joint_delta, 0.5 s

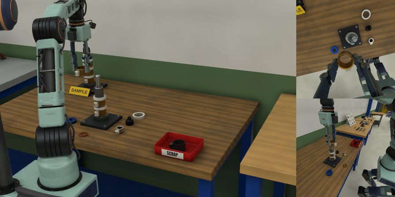R joints -33 22 -13 67 5 92 22, 499 208 275, -1 0 -100, -2 -100 0, 49. Torso joints 218. Base. Camera -904 -822 818, 82 42 -38, 44 -90 -4

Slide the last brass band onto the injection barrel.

R567554490424514522433493 B500500500
